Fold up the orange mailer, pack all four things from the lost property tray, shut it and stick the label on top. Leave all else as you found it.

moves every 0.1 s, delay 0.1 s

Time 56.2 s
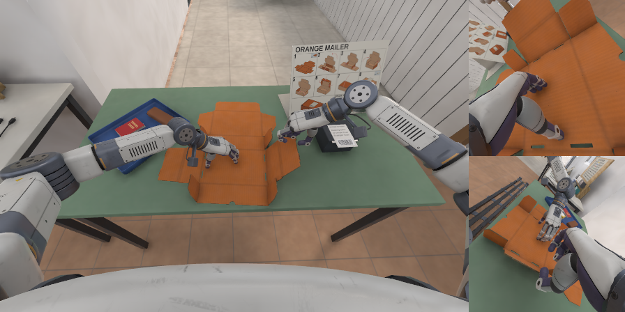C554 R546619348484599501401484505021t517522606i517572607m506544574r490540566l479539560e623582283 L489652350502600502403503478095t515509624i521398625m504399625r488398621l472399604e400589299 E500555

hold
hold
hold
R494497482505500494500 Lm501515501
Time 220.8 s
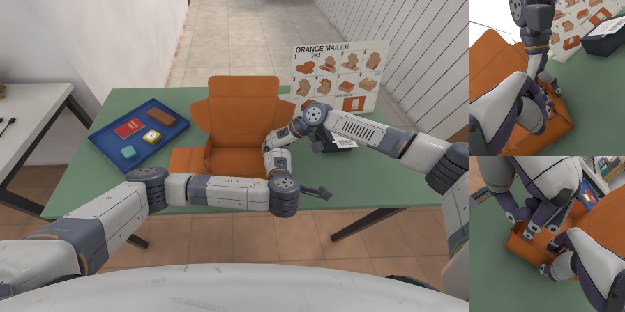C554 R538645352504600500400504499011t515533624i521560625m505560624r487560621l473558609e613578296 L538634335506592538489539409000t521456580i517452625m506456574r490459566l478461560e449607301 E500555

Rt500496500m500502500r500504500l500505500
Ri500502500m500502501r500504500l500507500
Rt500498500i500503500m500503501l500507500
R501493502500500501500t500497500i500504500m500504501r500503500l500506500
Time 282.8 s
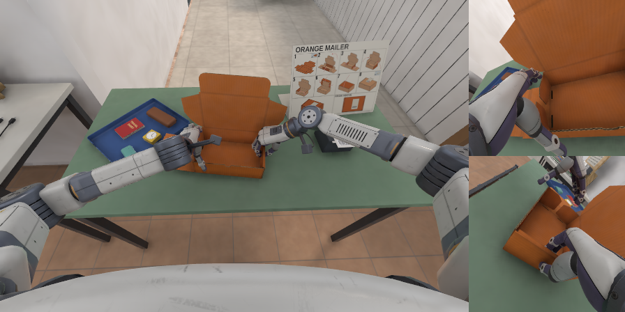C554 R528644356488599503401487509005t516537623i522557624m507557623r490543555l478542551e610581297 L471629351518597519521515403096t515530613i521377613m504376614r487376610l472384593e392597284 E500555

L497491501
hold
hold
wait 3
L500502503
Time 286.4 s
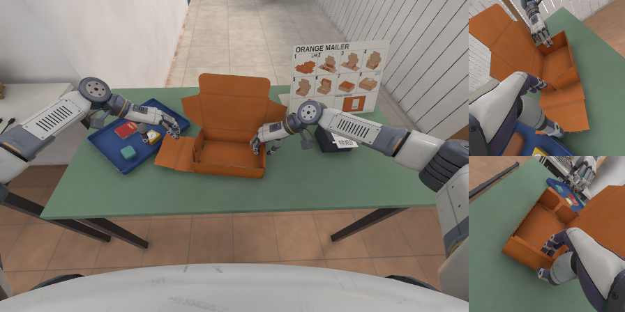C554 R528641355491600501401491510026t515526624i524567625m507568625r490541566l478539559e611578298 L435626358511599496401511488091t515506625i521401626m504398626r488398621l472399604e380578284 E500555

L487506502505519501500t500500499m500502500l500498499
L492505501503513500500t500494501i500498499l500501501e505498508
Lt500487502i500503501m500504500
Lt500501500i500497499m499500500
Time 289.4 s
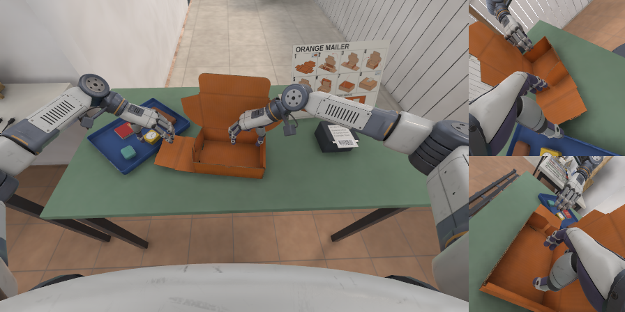C554 R509625354487599501401487509071t515504624i524590626m507590625r490540566l478539559e602573306 L432628358511599499401511506092t515506624i521400626m504400626r488399621l472400605e381577287 E500555

R450500505501500505500t500495500i500504500m500505500e467507517
R444500506501500506500t500494500i500505500m500506500e462509517
R441501506501500507500i500504500e458511516
R444501505501500506500e459510513
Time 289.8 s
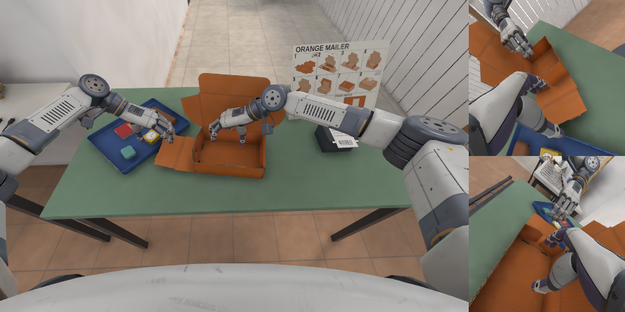C554 R489624356480598501402480509085t514497624i524597626m507597625r490540566l478539559e589576312 L432628358511599499401511506092t515506624i521400626m504400626r488399621l472400605e382577286 E500555

R462501503501501504500e471507508
R483501502e488502503
R498500501
R501500500500500501500
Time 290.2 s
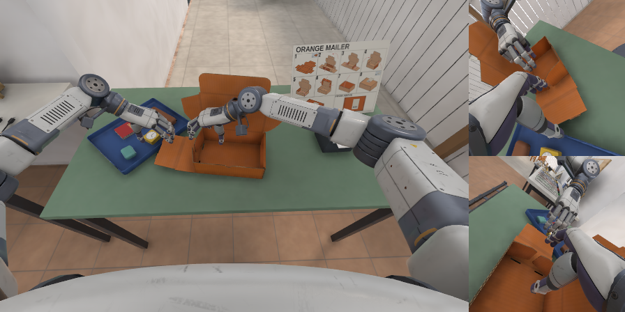C554 R476625357476597502404476510088t514495624i524598626m507598625r490540566l478539559e581577314 L432628358511599499401511506092t515506624i521400626m504400626r488399621l472400605e382577286 E500555

hold
L500500500
hold
hold
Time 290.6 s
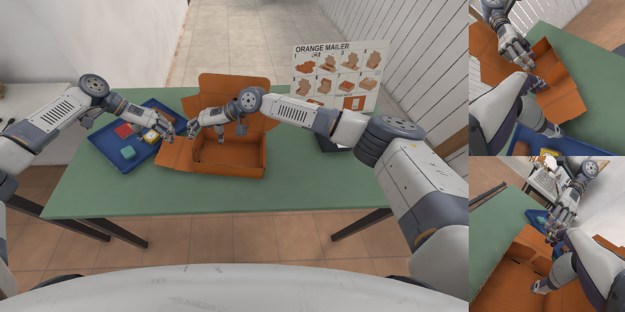C554 R476625357475597502404475510088t514495624i524598626m507598625r490540566l478539559e581577314 L432627358511599499401511506092t515506624i521400626m504400626r488399621l472400605e382577286 E500555

Rt501498500i499502500m499501500r500500503l501499501
Rt501496499i498505499m498504500r499501525l502497513
Rt500494499i497506499m498507500r496527551l499509538
Rt500494499i498505499m498507500r497555549l493541546
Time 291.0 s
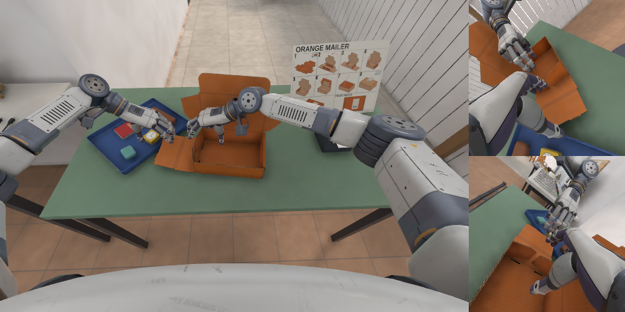C554 R476625357475597502404475510096t515491624i522603625m505602625r489543596l480536578e581577314 L432627358511599499401511506092t515506624i521400626m504400626r488399621l472400605e381577286 E500555

Rr499558526l491562528
Rr501539504l495552503
Rl500524494
Rr500507499l500510495
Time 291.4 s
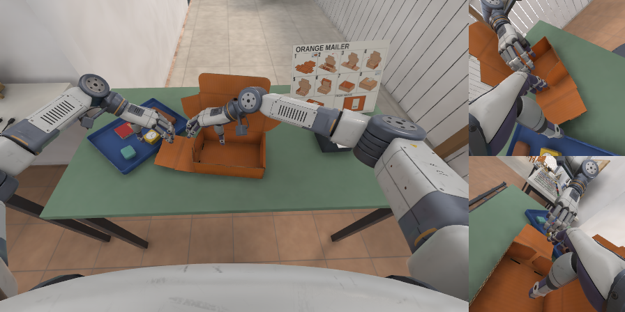C554 R476625357475597502404475510096t515488623i521606624m504606625r488602622l472598605e581577314 L432627358511599499401511506092t515506624i521400626m504400626r488399621l472400605e381577286 E500555

Rl500504498 Lm500501500
Lt500501499i499498499m500517497r500508500l500502501
Rl500501500 Lt500503499i497496499m500542483r500535494l502520505
Lt500505499i495495498m502550461r501554472l506549495
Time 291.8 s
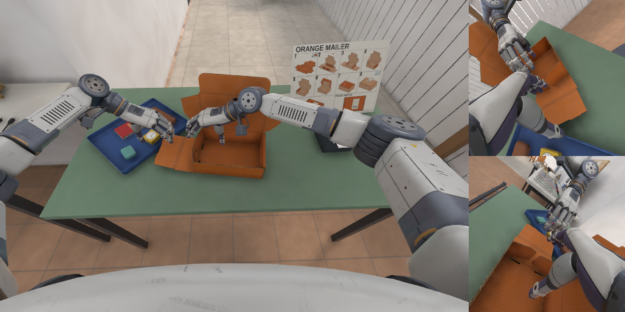C554 R476625357475597502404475510096t515488623i521606624m504606625r488606622l472604602e581577314 L432627358511599499401511506082t515507624i519398625m504422620r488414621l472407608e381577286 E500555

Lt500505499m502534456r502547449l507557468
Lm502513469l504535452
Lr501504480l501510466
Lr501500493
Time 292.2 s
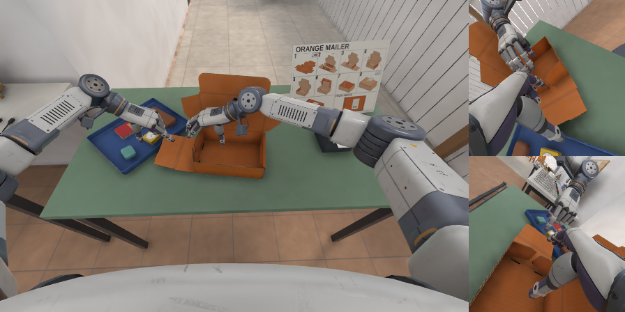C554 R476625357475597502404475510096t515488623i521606624m504606625r488606622l472603603e581577314 L432627358511599499401511506072t515512623i516395624m506456576r490461571l479462565e381577286 E500555

Lr500499496l500499496
Ll500499497
Lr500500498l500499497
hold
hold
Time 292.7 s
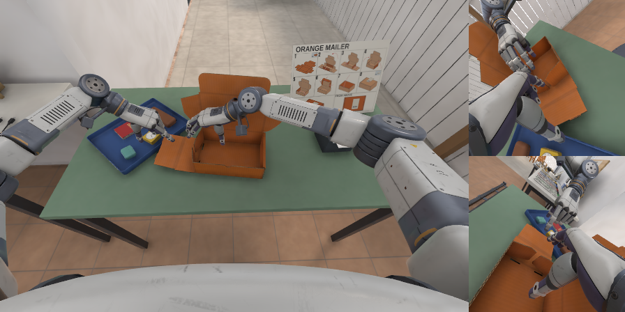C554 R476625357475597502404475510096t515488623i521606624m504606625r488606622l472603603e581577314 L432627358511599499401511506072t515512623i516395624m506456575r490460566l478461560e381577286 E500555

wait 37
R493508499t500503501i500497501m500497500r500498500l500499500 L500501501t500497501i500503501
R485516498501499501500t500505501i500495501m500495500r500496500l500498501 L499503502500500499500t500494502i499505502
R481522497t500506501i500499500m500499500r500496500 L499504503500501498500
R483523499501499501500t500508502i500499500m500499500 L499505503500501497500t500494501i500506501
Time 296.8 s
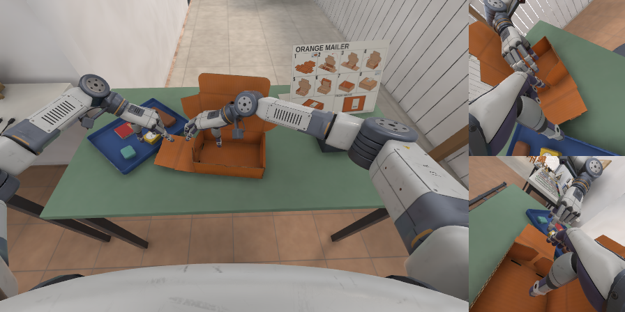C554 R472630357474597502404474509095t515493624i521602625m504603625r488602622l473599605e577581314 L432628359512599499401512506065t515508624i515399625m506456575r490460566l478461560e382578287 E500555

R490528499t499500500i500499500m500498500 L499504503t500492502i500509502m500500499r500500499
R496532500500500501500t500498500 L499504503500500498500t500498500i500503500r500499500
R500534500500500502500 L500504503500501498500t500499499i500502499r500499500
R500532500t500499500e493518492 L500504503499501497500t500495499r500500501
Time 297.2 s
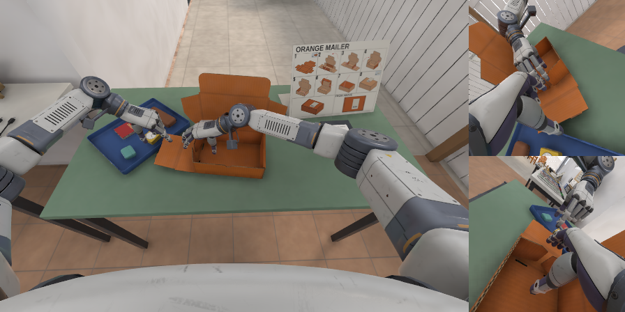C554 R469641357473596502404473508093t515493624i521601625m504601625r488602622l473599605e573588312 L431630360515599499401515507056t515502625i515406626m506456574r490459566l478461559e383579288 E500555

R500528500 L499504503t500499499i500503499
R500521500501500501500 L499504503500500498500t500497500i500505498
R500512499 L499504502500500498500t500497498i500506496
L499504502500501497500i500506492
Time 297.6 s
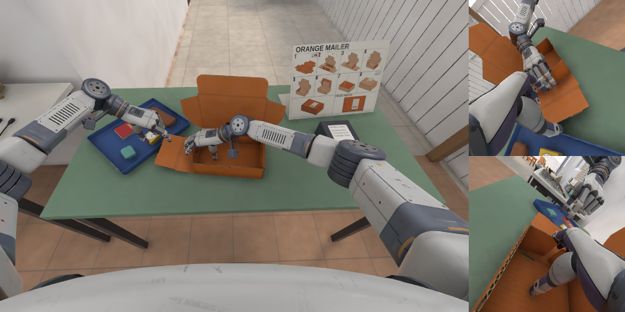C554 R469648357471596503405471508094t515492624i521601625m504601625r488602622l473599605e571592310 L431631361518598498402518508049t515498624i515412623m506456574r490460567l478461559e385580289 E500555

L499507503500501497500t500496496
Rt501501500 L499510504500500497500t500495493i500504492
L499514503499500497500
Rt500502500 L499517502499500496500t499495491i500505492
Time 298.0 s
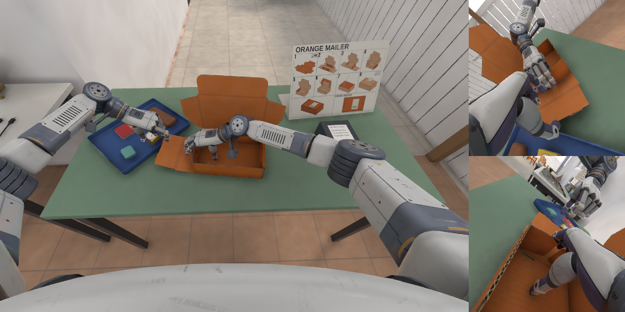C554 R469648357472596503404472508094t515492624i521601625m504601625r488602622l472599605e571592311 L431635362522598498403522508039t516491617i515418613m506456574r490460567l478461559e387582290 E500555

L499520501499500495500t500495491i501503494
L499520501500500495500t500495492i501504496
L499520501500500495500t501495495i501503499
Rt501503501 L499519501500500496500t501495497i500503500
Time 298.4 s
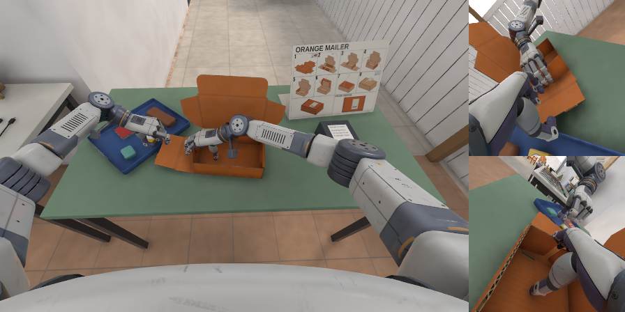C554 R469648357473596503404472508094t515492624i521601625m504601625r488602622l472600605e570592311 L431642362528596497405529508030t516485608i516423607m506456574r490460567l478461559e390586291 E500555

L500513501t500496499i500503499r500500499
L500506501t500499500i500501500
hold
Li500499501
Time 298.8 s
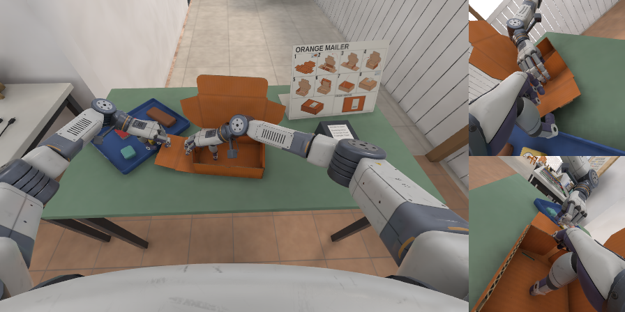C554 R469648357473596503404472508094t515492624i521601625m504601625r488602622l472600605e570592311 L431645362530595497405530508026t516482607i516425607m506456574r490460566l478461559e391588292 E500555

hold
Rt501503501
hold
Rt500504501 L499500502
hold
L500501502
hold
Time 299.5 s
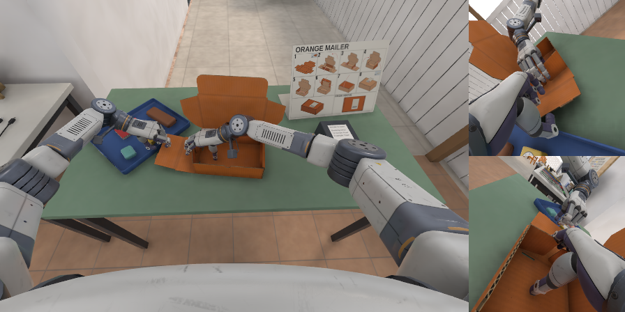C554 R469648357473596503404472508093t515492624i521601625m504601625r488602622l472600605e570592311 L431645362530595497405530508026t516482607i516425608m506456574r490460566l478461559e392588292 E500555

L500501501
hold
R502507500i500498500m500499500r500497500l500499501
R503507500t500508502i500496501m500498500
R504507499500500503500t500513502i500494501m500496500r500494500l500497502
R505507499t500513502i500494501
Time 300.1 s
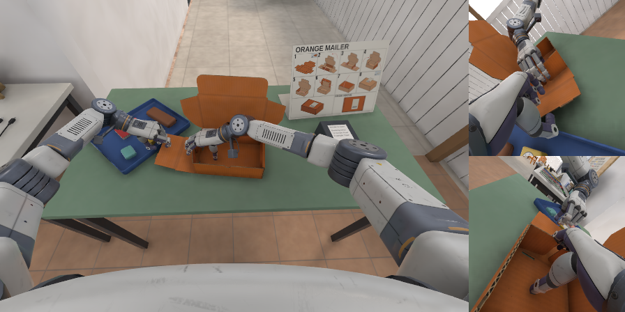C554 R470648357472596503404472508088t515495625i521597626m504599625r488598622l472598605e571592311 L431645362530595497405530508026t516482607i516425608m506456574r490460566l478461559e392588292 E500555

R504508499500500504500l500497501
R503509499t500510501i500497500m500498500r500498500
R503509499r500498500l499499500
R504510499500500503500t500509500m500498500
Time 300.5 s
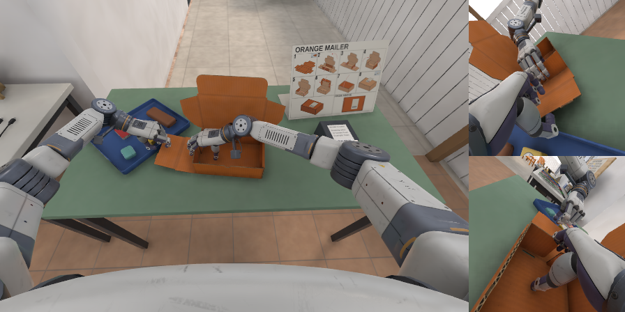C554 R471648357471596503405471508078t516500626i521592626m504596625r488594622l473592608e573593310 L431645362530595497405530508026t516482607i516425608m506456574r490460566l478461559e391588292 E500555

R504510499500500504500t500509500i500498500m500498500r499498500
R504510499r499498500l499502499
R503510498499500504500t500508500i500497500m500497500r500497500l499500500
R503510498499500504500t499508500i500497500m500497500r500496500
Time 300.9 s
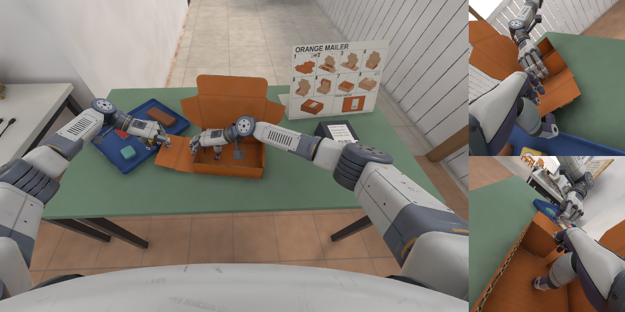C554 R473648357469595503405469508071t516505625i521590626m504594625r487592622l473590609e574594309 L431645362530595497405530508026t516482607i516425608m506456574r490460566l478461559e391588292 E500555

R503510498500500504500t500508500i500497500m500497500r500496500
R503511499500499504500t500508500i500496500m500496500r500496500l500501500
R503511499500499504500t500508500i500496500m500496500r500496500
R503511499500500504500t500508499i500495499m500496500r500496500
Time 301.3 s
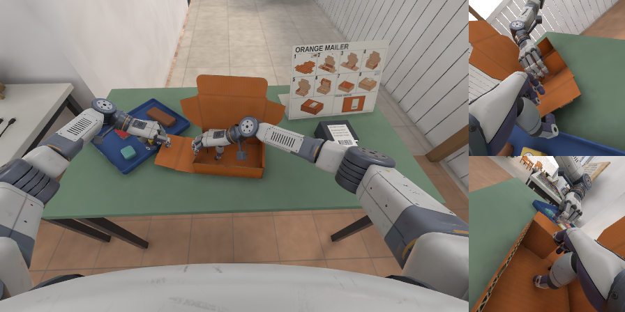C554 R475648357467594503406466508061t516511625i521585626m504589625r487586622l473590609e576595308 L431645362530595497405530508026t516482607i516425608m506456574r490460566l478461559e391588292 E500555

R502511498500500504500t500508499i500495499m500495500r500495500
R502510498500500505500t499509499i500494499m500494500r500494500
R501509498t500508499i500493499m500493499r500493500
Rt500507500i500493500m500493500r500493500
